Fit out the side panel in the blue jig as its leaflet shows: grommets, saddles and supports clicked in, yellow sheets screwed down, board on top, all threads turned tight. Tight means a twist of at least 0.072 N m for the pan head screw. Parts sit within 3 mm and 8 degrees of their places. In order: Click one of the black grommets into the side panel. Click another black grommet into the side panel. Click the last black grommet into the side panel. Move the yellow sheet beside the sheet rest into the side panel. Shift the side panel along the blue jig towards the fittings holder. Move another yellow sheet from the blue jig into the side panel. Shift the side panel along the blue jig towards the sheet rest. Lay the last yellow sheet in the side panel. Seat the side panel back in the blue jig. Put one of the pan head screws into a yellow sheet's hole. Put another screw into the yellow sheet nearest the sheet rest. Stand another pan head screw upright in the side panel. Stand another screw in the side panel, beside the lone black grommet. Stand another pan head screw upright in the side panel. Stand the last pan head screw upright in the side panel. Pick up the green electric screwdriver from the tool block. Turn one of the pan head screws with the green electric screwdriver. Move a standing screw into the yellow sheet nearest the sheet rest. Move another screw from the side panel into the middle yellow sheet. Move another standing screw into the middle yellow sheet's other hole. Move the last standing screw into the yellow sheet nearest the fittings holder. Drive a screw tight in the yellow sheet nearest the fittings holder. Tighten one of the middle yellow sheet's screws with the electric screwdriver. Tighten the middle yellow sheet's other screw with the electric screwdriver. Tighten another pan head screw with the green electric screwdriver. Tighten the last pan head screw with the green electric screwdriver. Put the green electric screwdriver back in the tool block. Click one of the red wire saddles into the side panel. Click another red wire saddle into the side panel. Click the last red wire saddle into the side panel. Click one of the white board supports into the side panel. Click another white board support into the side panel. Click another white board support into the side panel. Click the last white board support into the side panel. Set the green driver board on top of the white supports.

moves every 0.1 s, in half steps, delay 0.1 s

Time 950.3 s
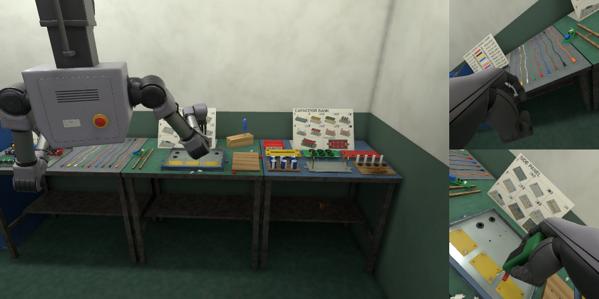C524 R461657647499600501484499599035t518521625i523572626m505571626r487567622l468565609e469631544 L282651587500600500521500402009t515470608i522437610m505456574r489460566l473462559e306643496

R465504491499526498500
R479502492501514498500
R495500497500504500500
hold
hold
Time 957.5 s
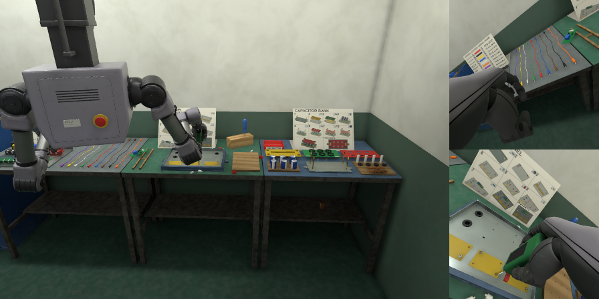C524 R460661644500600500514500599035t515521624i523571625m505571626r487568622l468565609e462635541 L282651587500600500521500402009t515470608i522437610m505456574r489460566l473462559e306643496

hold
R499512498
Rt507545481r501492497
hold
R501498498500500500500t510546481i498477492r501492497
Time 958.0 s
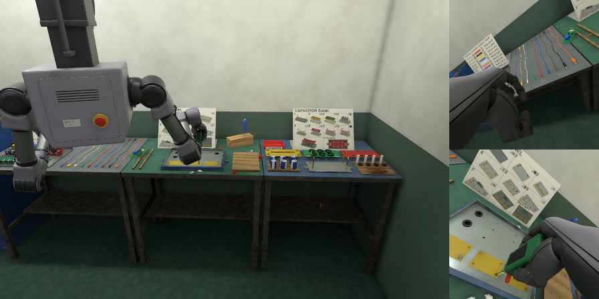C524 R460662644500600500514500599035t512520624i522569625m505571625r487569621l468565609e461636541 L282651587500600500521500402009t515470608i522437610m505456574r489460566l473462559e306643496

hold
Rt514546481r501492498
hold
hold
R503496503498490499500t517546481i498479493r500492498
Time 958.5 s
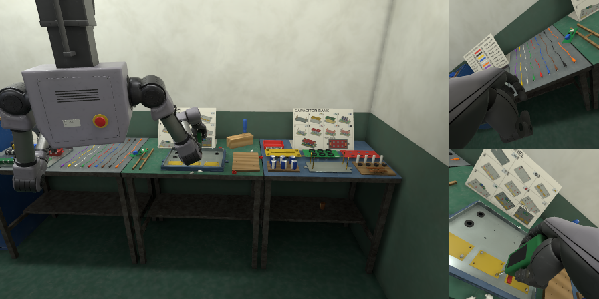C524 R459661644500600501512499599035t509520624i522568625m505572625r487571621l468565609e462635541 L282651587500600500521500402009t515470608i522437610m505456574r489460566l473462559e306643496

R503492503498474499500
R502492501500470500500
R500492500502468501500i498477492
R498492501500466500500
R499492502500466500500t506545480i498474491r500495498
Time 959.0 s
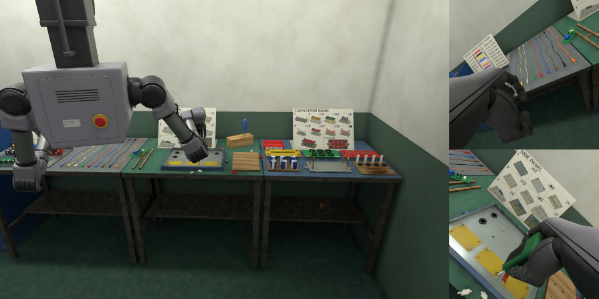C524 R460661643500600500484500599035t520521625i523571626m505571625r487567621l468565609e469633541 L282651587500600500521500402009t515470608i522437610m505456574r489460566l473462559e306643496

R499492502500466500500
R501498498500468500500t500544481i498472490r500497499
R502500499499480502500
hold
Rt500544481
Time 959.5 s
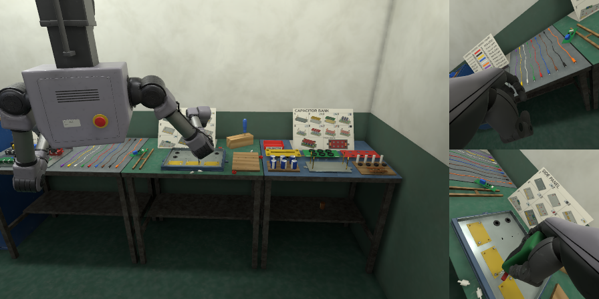C524 R460661643500600500459500591035t522521625i523572626m505570625r488565620l468565609e476628543 L282651587500600500521500402009t515470608i522437610m505456574r489460566l473462559e306643496

hold
R500496500
R500486500
R498476501500502500500t500544481i498473491
R488478505500512500500
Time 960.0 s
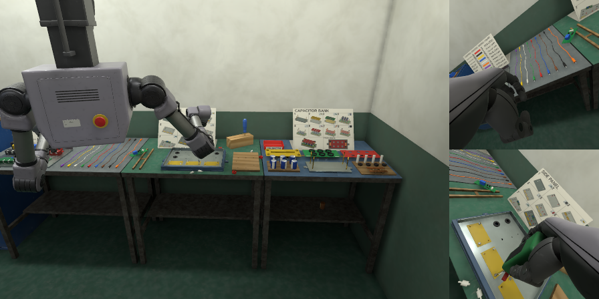C524 R460659643500600500460500592035t520521625i523572626m505570625r487566620l468565609e476628543 L282651587500600500521500402009t515470608i522437610m505456574r489460566l473462559e306643496

R475486508500524500500
R463494509500530500500
R456500509501534498500
R456502509501536498500
R458500510500536500500
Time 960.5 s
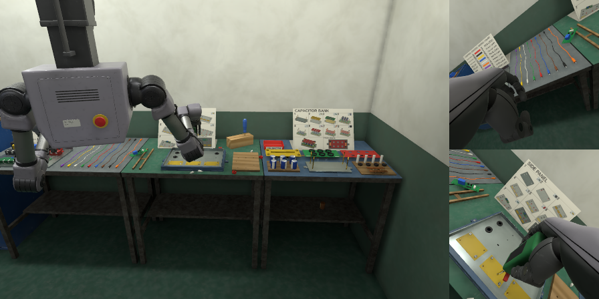C524 R451657646500600500485500599035t517521624i523572626m505571625r487568620l468565609e464633545 L282651587500600500521500402009t515470608i522437610m505456574r489460566l473462559e306643496

R464502511498530499500
R471504509500524500500t502544482r500496499
R480502505501516498500
R492500500
hold
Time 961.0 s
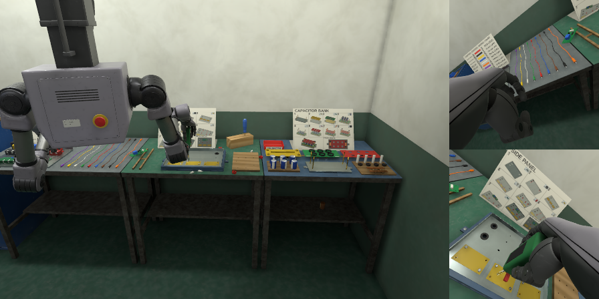C524 R443658647500600500507500600035t516521625i523571626m505571626r487568621l468565609e446637547 L282651587500600500521500402009t515470608i522437610m505456574r489460566l473462559e306643496

hold
R497498510
R493500519
R494500523499498502500
R495500519
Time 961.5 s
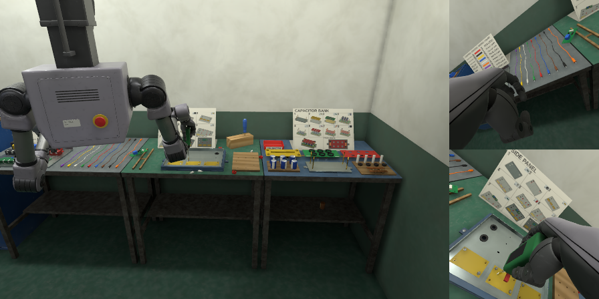C524 R442658650500600500507500600035t515521625i523571626m505571626r487569621l468565609e444636549 L282651587500600500521500402009t515470608i522437610m505456574r489460566l473462559e306643496

R495498517
R494500515
R495502511
R499506504
hold
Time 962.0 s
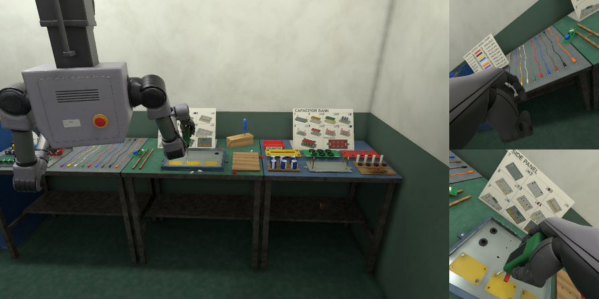C524 R441659654500600500506500600035t515521625i523571626m505571626r487569621l468565609e443635552 L282651587500600500521500402009t515470608i522437610m505456574r489460566l473462559e306643496

R500500500
hold
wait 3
R500500500
R500504500
R501508498
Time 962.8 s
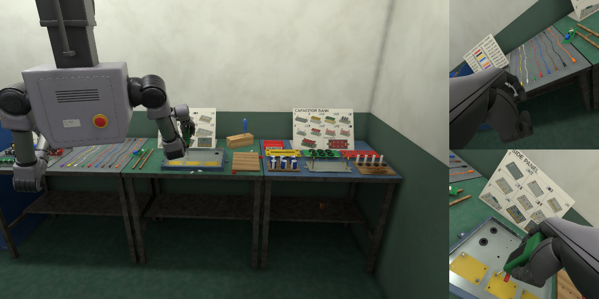C524 R441659654500600500506500600035t515521625i523571626m505571626r487569621l468565609e442635552 L282651587500600500521500402009t515470608i522437610m505456574r489460566l473462559e306643496

R501510498500502500500
R501512498
hold
R500512494
hold
